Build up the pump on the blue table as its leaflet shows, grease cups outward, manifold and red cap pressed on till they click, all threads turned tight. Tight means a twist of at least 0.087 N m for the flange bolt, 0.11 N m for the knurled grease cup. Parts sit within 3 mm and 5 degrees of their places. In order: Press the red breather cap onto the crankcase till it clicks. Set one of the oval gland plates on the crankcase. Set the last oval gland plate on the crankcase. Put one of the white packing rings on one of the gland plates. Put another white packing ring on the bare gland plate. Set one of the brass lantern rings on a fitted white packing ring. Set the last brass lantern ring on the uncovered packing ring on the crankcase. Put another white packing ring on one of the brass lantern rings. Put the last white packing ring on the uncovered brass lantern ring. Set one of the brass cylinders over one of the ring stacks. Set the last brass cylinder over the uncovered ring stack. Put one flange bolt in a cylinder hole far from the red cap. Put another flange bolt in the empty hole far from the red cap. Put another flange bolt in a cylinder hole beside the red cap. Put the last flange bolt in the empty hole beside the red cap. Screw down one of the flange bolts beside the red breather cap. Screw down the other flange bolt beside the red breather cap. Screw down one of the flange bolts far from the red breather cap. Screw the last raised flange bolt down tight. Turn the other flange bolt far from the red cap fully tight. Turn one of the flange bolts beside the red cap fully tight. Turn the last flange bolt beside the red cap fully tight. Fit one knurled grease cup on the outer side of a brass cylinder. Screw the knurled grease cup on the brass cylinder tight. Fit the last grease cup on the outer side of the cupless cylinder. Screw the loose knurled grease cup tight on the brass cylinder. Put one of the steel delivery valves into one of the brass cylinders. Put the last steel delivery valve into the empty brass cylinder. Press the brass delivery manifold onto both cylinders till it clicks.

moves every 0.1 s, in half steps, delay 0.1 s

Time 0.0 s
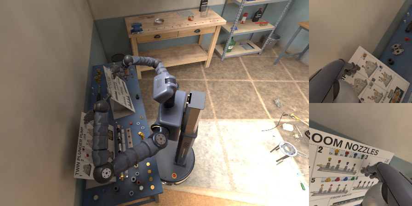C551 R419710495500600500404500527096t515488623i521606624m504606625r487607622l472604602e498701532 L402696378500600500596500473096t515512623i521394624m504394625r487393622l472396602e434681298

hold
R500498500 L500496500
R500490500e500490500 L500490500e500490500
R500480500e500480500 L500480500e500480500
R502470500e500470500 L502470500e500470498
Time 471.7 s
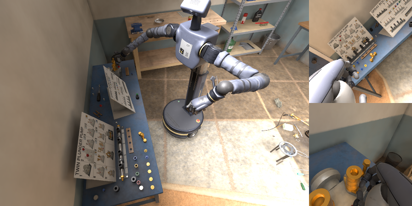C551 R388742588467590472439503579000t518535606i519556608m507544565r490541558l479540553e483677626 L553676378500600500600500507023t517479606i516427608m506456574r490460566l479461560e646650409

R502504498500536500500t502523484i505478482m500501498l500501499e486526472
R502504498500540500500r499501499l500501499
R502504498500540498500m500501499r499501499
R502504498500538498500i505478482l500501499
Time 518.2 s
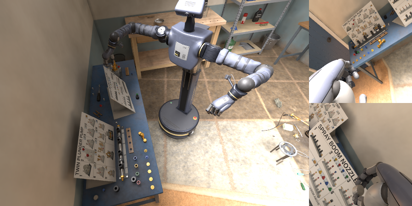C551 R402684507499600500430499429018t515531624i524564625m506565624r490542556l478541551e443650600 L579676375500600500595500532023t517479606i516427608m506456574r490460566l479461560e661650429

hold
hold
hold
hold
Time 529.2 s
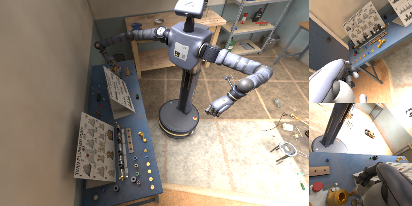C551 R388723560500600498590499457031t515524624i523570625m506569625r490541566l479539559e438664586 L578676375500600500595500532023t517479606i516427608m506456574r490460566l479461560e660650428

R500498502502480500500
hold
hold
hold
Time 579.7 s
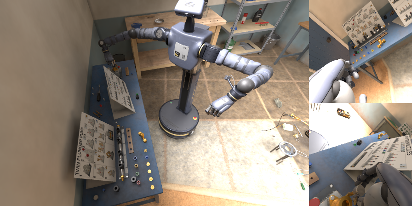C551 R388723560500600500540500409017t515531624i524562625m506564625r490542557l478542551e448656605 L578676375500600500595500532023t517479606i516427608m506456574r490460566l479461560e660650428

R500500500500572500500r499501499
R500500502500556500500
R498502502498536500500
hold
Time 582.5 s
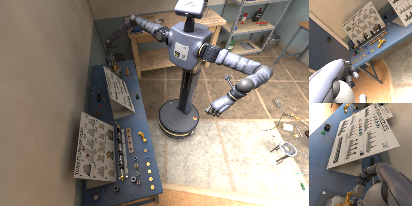C551 R388723560500600500502500400030t515524624i523569625m507569625r490541565l479539560e450641609 L578676375500600500595500532023t517479606i516427608m506456574r490460566l479461560e660650428

R498502502500426500500
R499504504500416500500e470624445
R500502502502410500500
R499498496502414500500
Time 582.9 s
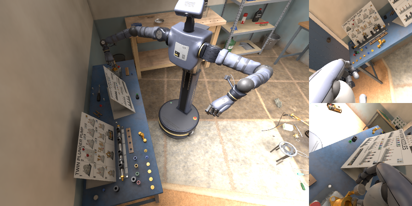C551 R388724561499600499557499418030t515524624i523569625m507570625r490540566l479539560e445664599 L578676375500600500595500532023t517479606i516427608m506456574r490460566l479461560e660650428

R501498496502422500500
R501496496502438500500
R500498500502458500500
R500500502502476500500
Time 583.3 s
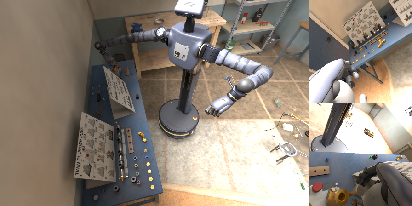C551 R388724560500600499587500451030t515524624i523569625m507570625r490540566l479539560e439669586 L578676374500600500595500532023t517479606i516427608m506456574r490460566l479461560e660650428

hold
hold
R500498498
hold
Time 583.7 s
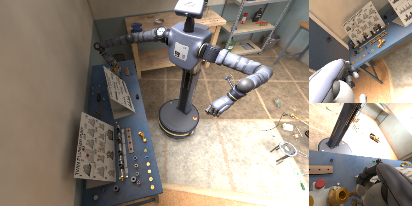C551 R388724560500600500589500455030t515524624i523569625m507570625r490540566l479539560e438669585 L578676375500600500595500532023t517479606i516427608m506456574r490460566l479461560e660650428

Rt500507500i500492500m500492500
R500500500500498500500t500511500i500489500m500489500
Rt500502500i500499500m500499500
R500500500500500500500t501508498i500498499m499497498r500500498l500500498
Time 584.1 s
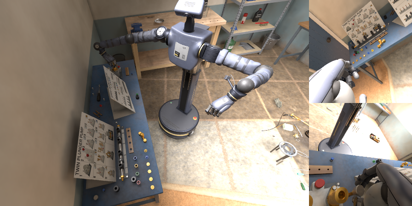C551 R388723560500600500590500456022t515528625i524564626m507565626r490540566l479539560e438669584 L578676375500600500595500532023t517479606i516427608m506456574r490460566l479461560e660650428

Rt502516495i499494497m499494496r500500497
Rt502520493i499491497m499491496l501500497
Rr500500497
Rt502519494i499491497m500490497r500500497l501501497
R502500500500512500500
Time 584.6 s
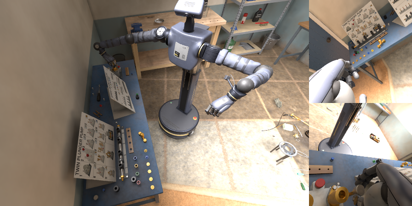C551 R387724560500600500590500456018t515531624i524563625m506564625r490540562l479539556e438669584 L578676375500600500595500532023t517479606i516427608m506456574r490460566l479461560e660650428

R502500500500536500500r500500497l500500498
R502500502500560500500l500500498
R500500502500578500500r500501497l500500498
R500500502500590500500e542440593
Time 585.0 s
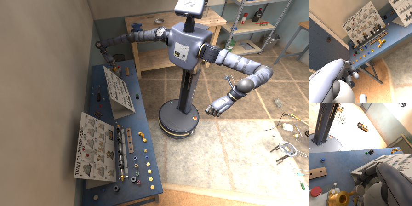C551 R388724560500600500566500425017t515530624i524562625m506564625r490540559l479540553e443667595 L578676375500600500595500532023t517479606i516427608m506456574r490460566l479461560e660650428

R500500502498594500500r500501498l500501498
R502500502498588500500
R500500500500570500500
R500500500500546500500m500490496r500501499l500501499
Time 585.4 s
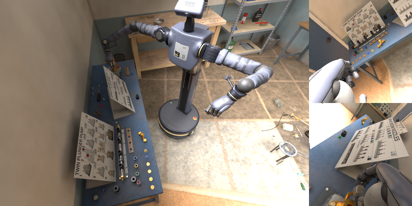C551 R388724560500600500511500401017t514531624i524562625m506564625r490541557l478541552e449645608 L578676375500600500595500532023t517479606i516427608m506456574r490460566l479461560e660650428

R500500502498522500500
hold
R500500502500502500500r499501499
hold
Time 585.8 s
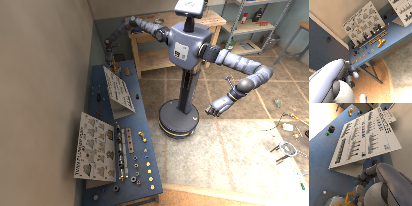C551 R388724560500600499501499400017t515531624i524562625m507564625r490542556l478542551e450640609 L578676375500600500595500532023t517479606i516427608m506456574r490460566l479461560e660650428

hold
Rt501511497i499495499m500494498
Rt500501500i500499500m500499500
Rt500499500i500501500m500501500r501500500
Rt500497500i500503500m500502500
Rt500496500i500504500m500503500
Rm500503500
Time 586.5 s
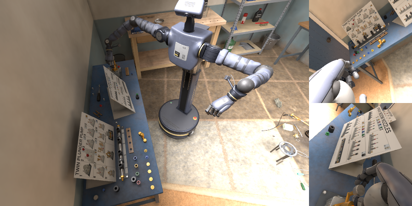C551 R388724560500600500501500400022t514528624i525565625m507567626r490542556l478542551e450640609 L578676375500600500595500532023t517479606i516427608m506456574r490460566l479461560e660650428

R500500500m500503500
Rr499500501l500500501
Rt500499500i499501500r499500503l500499501
Rt501498500i499502500r500497505l501498505
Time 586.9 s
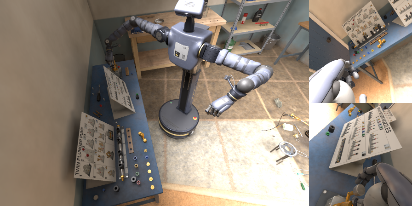C551 R388724560500600500501500400028t514526624i525568625m507570626r490542557l478541551e450640609 L578676375500600500595500532023t517479606i516427608m506456574r490460566l479461560e660650428

Rr500498506l500499503
Rr500499503l501499506
Rr500500502
Rr500500502l501499504
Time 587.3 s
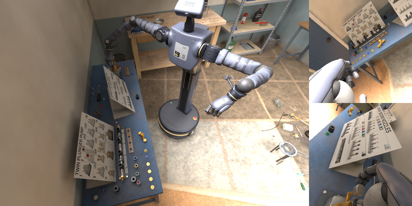C551 R388724560500600500501500400031t515524624i524569625m507570626r490540562l479540557e450640609 L578676375500600500595500532023t517479606i516427608m506456574r490460566l479461560e660650428

hold
Rr500500502
Rr500500502
Rr500500502
hold
R500500500500490500500
R500500500500470500500
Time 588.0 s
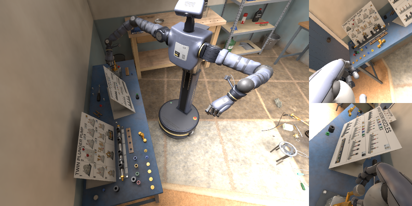C551 R388724560500600500501500400031t515524624i524569625m507570626r490540566l479539559e450641609 L578676375500600500595500532023t517479606i516427608m506456574r490460566l479461560e660650428

R498500500500450500500
R498502500500432500500e481610465
R498502500500422500500
R499500496502418500500
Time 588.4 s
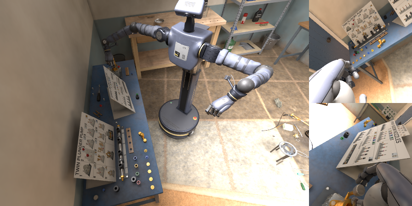C551 R388724561500600499541499409031t515524624i524569625m507570626r490540566l479539559e446661602 L578676375500600500595500532023t517479606i516427608m506456574r490460566l479461560e660650428

R502500498502422500500
R502498498502430500500
R500498500502442500500
R500498500502460500500
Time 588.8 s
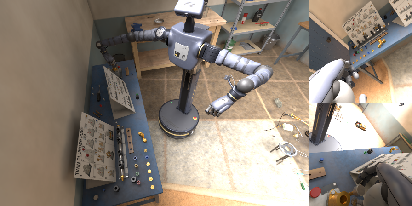C551 R388724560500600499582499442031t515524624i524569625m507570626r490540566l479539559e439668587 L578676375500600500595500532023t517479606i516427608m506456574r490460566l479461560e660650428

R500500500500476500500
hold
hold
R500500500502500500500
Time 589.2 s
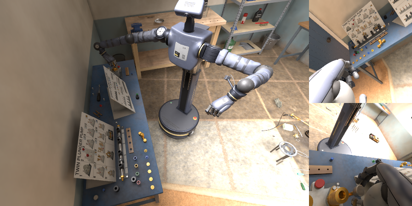C551 R388724560500600499589499455031t515524624i524569625m507570626r490540566l479539559e438669585 L578676375500600500595500532023t517479606i516427608m506456574r490460566l479461560e660650428

hold
hold
Rt500507500i500493500m500492499
Rt500511500i500489500m500488499
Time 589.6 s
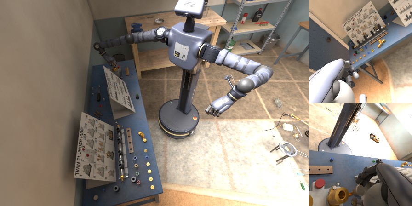C551 R388724560501600500589500455030t515524624i524569625m507570626r490540566l479539559e438669584 L578676375500600500595500532023t517479606i516427608m506456574r490460566l479461560e660650428

Rt500504500i500497500m500497500
Rt500506498i499499499m499498498r500500499l500500499
Rt501514495i499497498m499494496r500500497l500500497
Rt502517495i499494498m499492497l501500497
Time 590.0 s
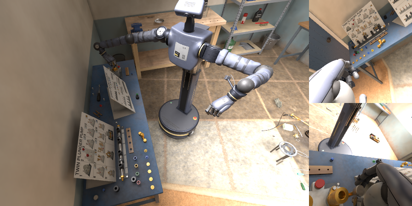C551 R388724560500600500589500455020t515529624i523564625m506565625r490540565l479539559e438669584 L578676375500600500595500532023t517479606i516427608m506456574r490460566l479461560e660650428

Rt501512497i499496499m500494498r500500497
Rt501512497i499495499m500493498r500500497l501501498
R502498500500510500500l500500498
R500498500500532500500r500500497l500500498
